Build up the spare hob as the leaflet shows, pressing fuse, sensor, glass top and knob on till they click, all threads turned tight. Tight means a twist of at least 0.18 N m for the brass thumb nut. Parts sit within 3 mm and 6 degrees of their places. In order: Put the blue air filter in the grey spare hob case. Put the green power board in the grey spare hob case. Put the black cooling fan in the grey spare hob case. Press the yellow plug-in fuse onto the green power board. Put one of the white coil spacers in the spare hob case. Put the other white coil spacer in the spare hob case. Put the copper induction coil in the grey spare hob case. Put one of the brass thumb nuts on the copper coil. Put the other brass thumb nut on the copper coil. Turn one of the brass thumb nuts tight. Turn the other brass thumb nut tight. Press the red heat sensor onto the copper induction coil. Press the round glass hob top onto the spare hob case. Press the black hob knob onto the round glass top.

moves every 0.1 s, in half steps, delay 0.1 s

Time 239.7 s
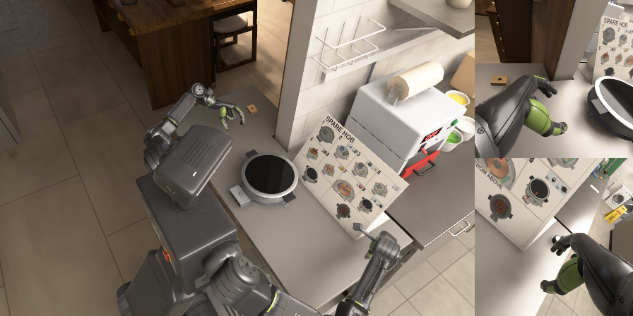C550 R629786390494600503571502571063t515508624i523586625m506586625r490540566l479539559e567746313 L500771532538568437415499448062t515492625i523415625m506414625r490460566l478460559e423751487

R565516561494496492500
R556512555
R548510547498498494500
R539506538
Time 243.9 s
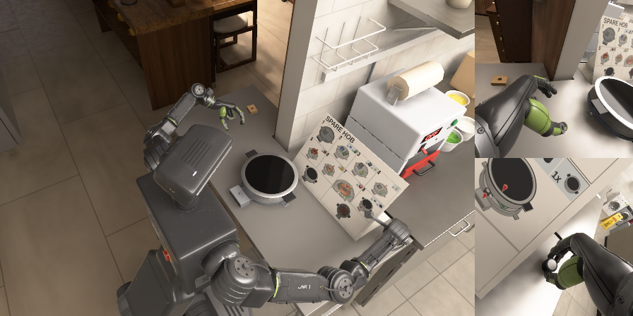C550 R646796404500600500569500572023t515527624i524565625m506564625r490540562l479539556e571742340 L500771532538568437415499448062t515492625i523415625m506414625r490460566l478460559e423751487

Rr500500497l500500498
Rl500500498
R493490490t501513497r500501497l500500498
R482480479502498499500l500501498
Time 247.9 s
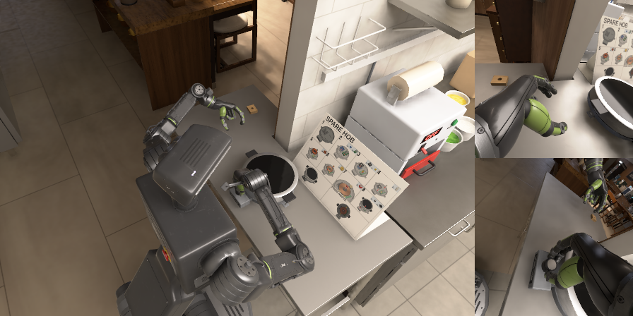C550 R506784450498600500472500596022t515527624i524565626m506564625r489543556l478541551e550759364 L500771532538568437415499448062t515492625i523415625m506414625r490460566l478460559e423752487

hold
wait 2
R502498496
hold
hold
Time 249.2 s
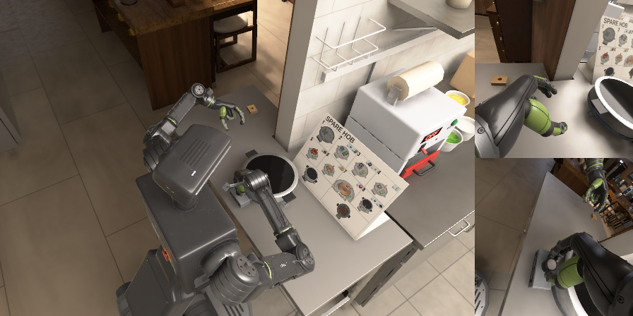C550 R506785450498600500472500596022t515527624i524565626m506564625r489543556l478541551e550759364 L500771532538568437415499448062t515492625i523415625m506414625r490460566l478460559e423752487

R500508497
R500510497
R499508496
R499506496
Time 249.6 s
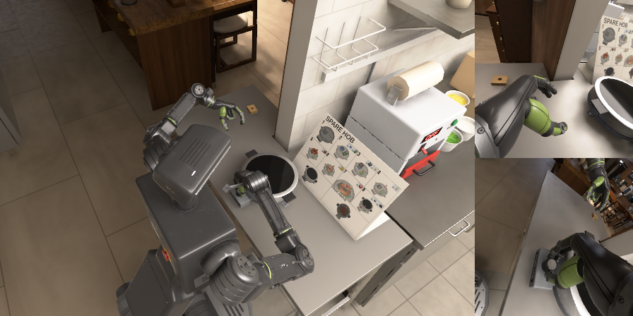C550 R506787450498600500472500596022t515527624i524565626m506564625r489543556l478541551e549760363 L500771532538568437415499448062t515492625i523415625m506414625r490460566l478460559e423752487

R499504496
hold
hold
hold
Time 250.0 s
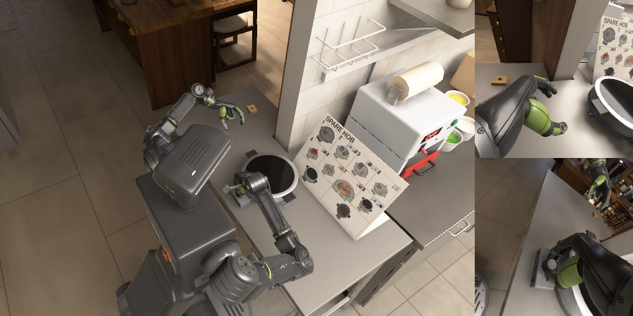C550 R506788450498600500472500596022t515528624i524565626m506564625r489543556l478541551e549760363 L500771532538568437415499448062t515492625i523415625m506414625r490460566l478460559e423752487

R500502497
R500504497
R499504496
hold
Rt501514496i498489497m500495498
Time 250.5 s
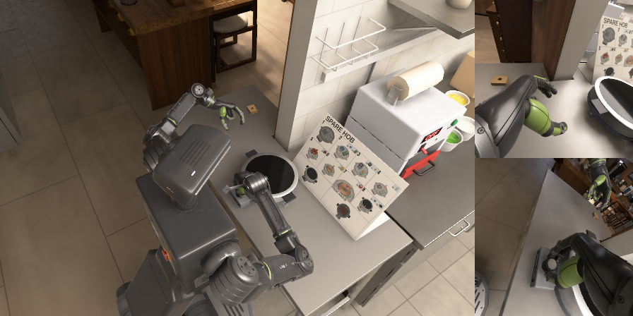C550 R506788450498600500472499596022t515528624i524565626m506564625r489543556l478541551e549761363 L500771532538568437415499448062t515492625i523415625m506414625r490460566l478460559e423752487

R500498497500500500500
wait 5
Rt501515496
Rt502526491i497483494m500489495r500500501l500500501
Rt504537484i497477491m499484492
R499502496
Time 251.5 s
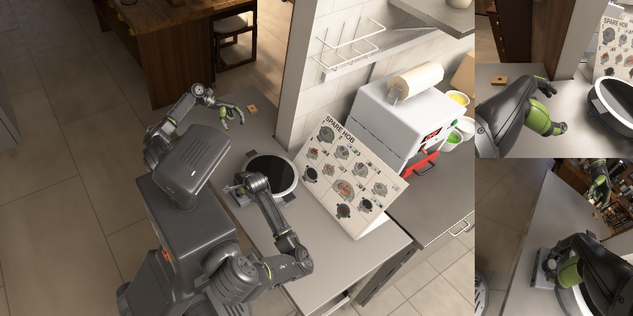C550 R506788450498600500472500596020t514529624i524565626m506563625r490543557l478541551e549761363 L500771532538568437415499448062t515492625i523415625m506414625r490460566l478460559e423752487

R499504496t505537484i496477491m499483493r500500499l501500500
R499508496i495477491
R500512497t507536484
R500516497
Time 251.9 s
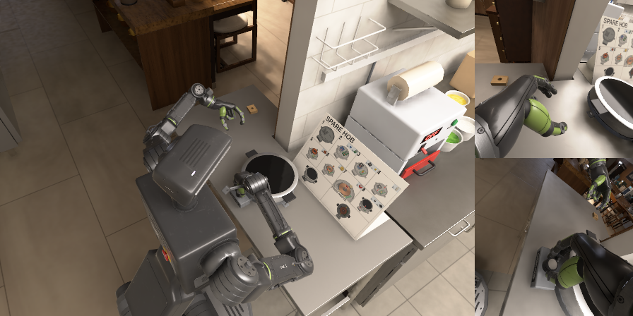C550 R506788450498600501472499596019t513529624i525563625m506562625r490543556l478542551e549761362 L500771532538568437415499448062t515492625i523415625m506414625r490460566l478460559e423751487

R499520496
R499524496
R499526496t506537483i495480493m499484492
R500498500500500500500
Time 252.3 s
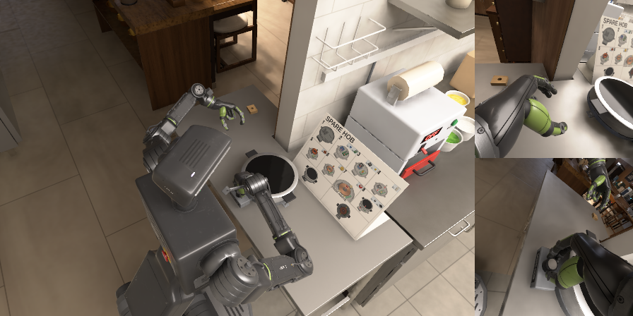C550 R506789451498600502472498596019t513529624i525563625m506561624r490543556l478542551e549761362 L500771532538568437415499448062t515492625i523415625m506414625r490460566l478460559e423751487

R499498496497500500500
R500500497
hold
hold
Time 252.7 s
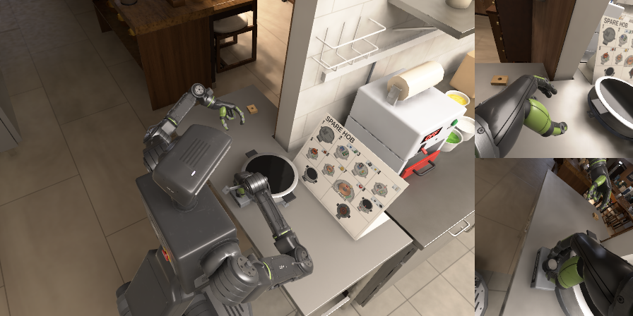C550 R506789450498600501472499596019t513529624i524564626m505562624r490543556l478542551e549761362 L500771532538568437415499448062t515492625i523415625m506414625r490460566l478460559e423752487

hold
Rt506535485i497480492
R499500496t503518495i499490497m500492497
Rt500499500i500501500m500501500
Rt500498500i500502500m500502500
Rt500496500i499504500m500504500
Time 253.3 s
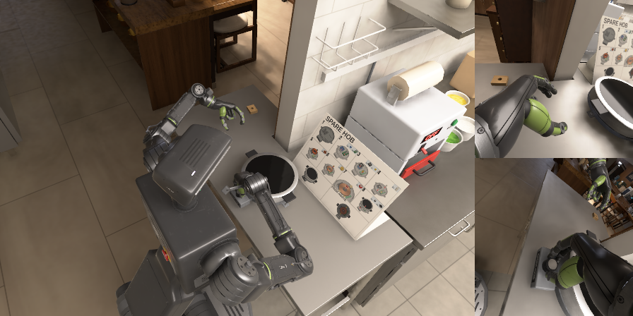C550 R506789450498600501472499596022t513527624i524565626m505563625r490543556l478542551e549761362 L500771532538568437415499448062t515492625i523415625m506414625r490460566l478460559e423752487

Rt501490499i499511499m500511500r500498502l500499502
Rt502481500i500522499m501524500r500499505l501497503
Rt502485500i500516499m501517500r500497506l500498505
Ri500507500r500499508
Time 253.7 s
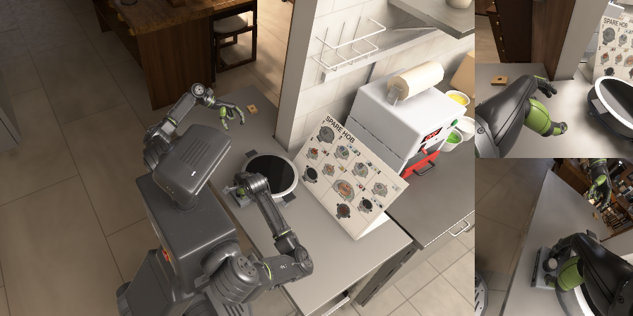C550 R506789450498600501472499596053t514514624i523582625m505581625r490541559l479539554e549761362 L500771532538568437415499448062t515492625i523415625m506414625r490460566l478460559e423752487

Rt500498500r500500508l500500502
Rr500501508l501500502
R500500497
R500498497l501500502
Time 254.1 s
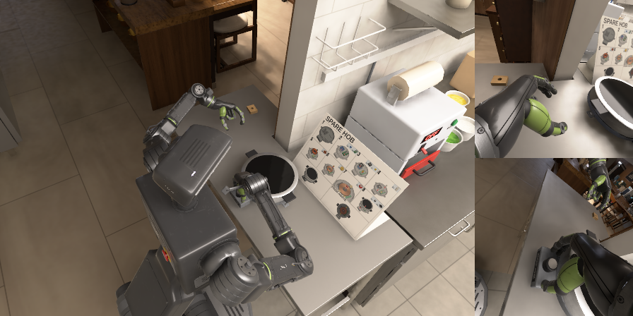C550 R506789450499600501472499596061t515509624i523585625m506585625r490540568l479539557e549761362 L500771532538568437415499448062t515492625i523415625m506414625r490460566l478460559e423751487

R500486497r500500502l500500502
R500466497498500501500
R509446486498502504500r500500499
R526434468499506506500r500500498
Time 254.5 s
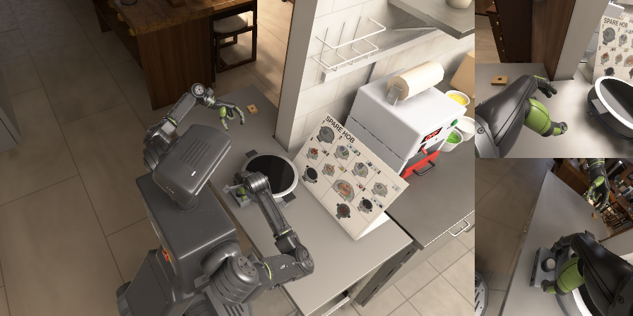C550 R507784450498600500473500596061t514509624i523584625m506585625r490540571l479539559e551759363 L500771532538568437415499448062t515492625i523415625m506414625r490460566l478460559e423752487

R543436448498510507500
R557444433496512511500r500500498
R565454424495514514500r500500498
R569460421496516515500r500500498
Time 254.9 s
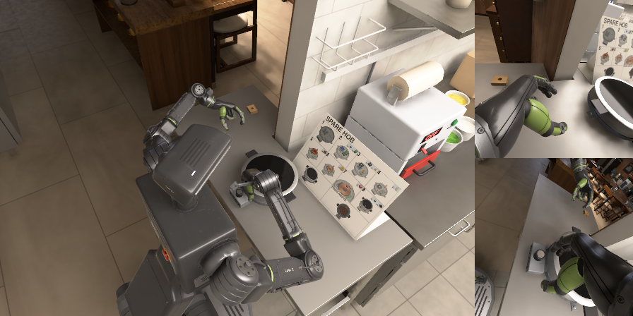C550 R516772438491600499480500598061t514509624i523584625m506585625r490540568l479539560e559756352 L500771532538568437415499448062t515492625i523415625m506414625r490460566l478460559e423752487

R570466420496518515500r500500498
R572472419496518515500
R572478416498518517500
R572484416498518517500
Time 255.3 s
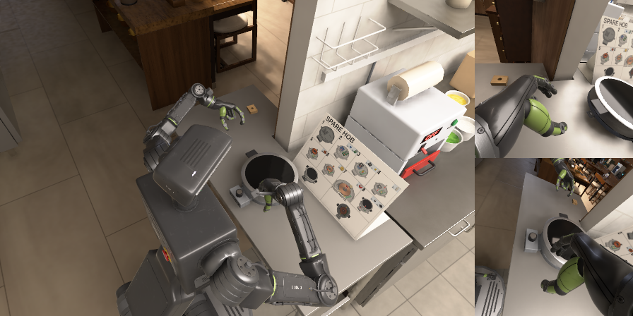C550 R531765422480598499493500600061t514509624i523584625m506585625r490540566l479539560e564754332 L500771532538568437415499448062t515492625i523415625m506414625r490460566l478460559e423751487

R572490416498516514500
R571496417500514513500
R565504427500514513500
R557514435500512510500
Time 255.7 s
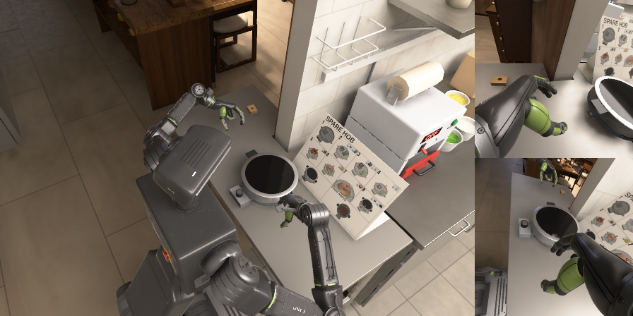C550 R546763404470595502505500600061t514509624i523584625m506585625r490540566l479539560e563751310 L500771532538568437415499448062t515492625i523415625m506414625r490460566l478460559e423751487

R543524450499508506500
R528534464498504504500
R514528479500502503500
R506514491
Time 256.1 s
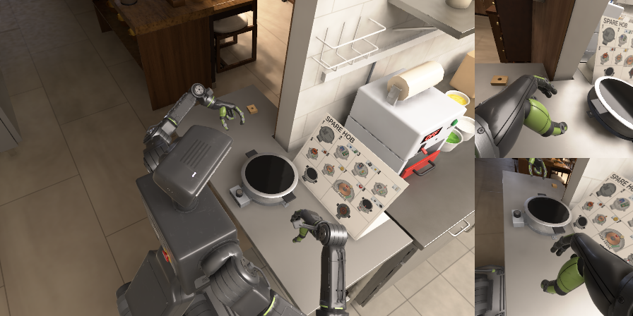C550 R554769395465594503511501599061t514509624i523584625m506585625r490540566l479539560e559751299 L500771532538568437415499448062t515492625i523415625m506414625r490460566l478460559e423751487

hold
hold
hold
hold
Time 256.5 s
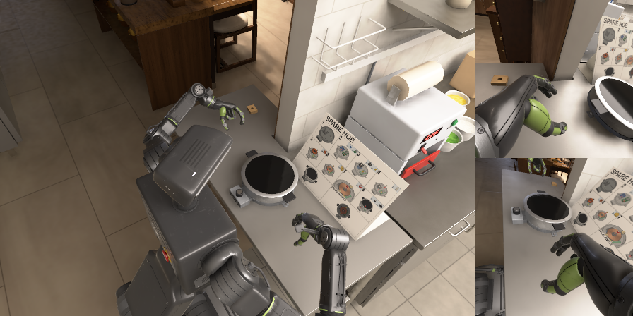C550 R554770395465594503511501599061t514509624i523584625m506585625r490540566l479539560e559751299 L500771532538568437415499448062t515492625i523415625m506414625r490460566l478460559e423751487

hold
hold
hold
hold
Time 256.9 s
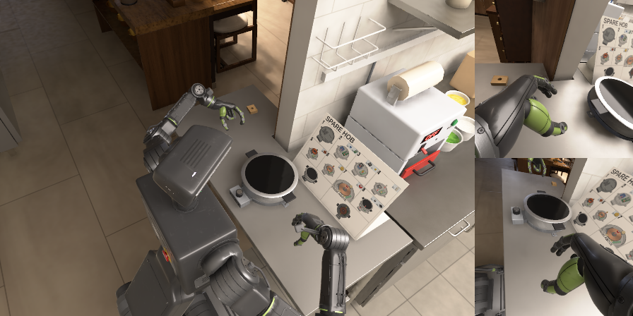C550 R554770395465594503511501599061t514509624i523584625m506585625r490540566l479539560e559751299 L500771532538568437415499448062t515492625i523415625m506414625r490460566l478460559e423751487

hold
hold
hold
hold
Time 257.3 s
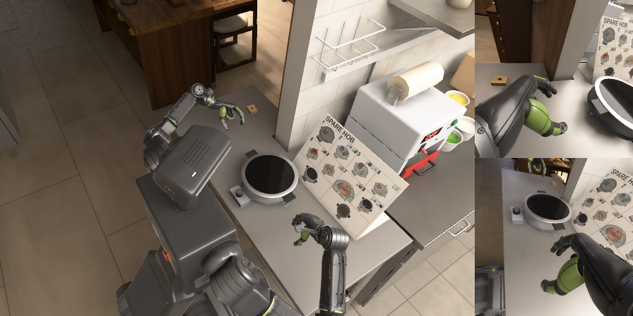C550 R554770395465594503511501599061t514509624i523584625m506585625r490540566l479539560e559751299 L500771532538568437415499448062t515492625i523415625m506414625r490460566l478460559e423751487

done
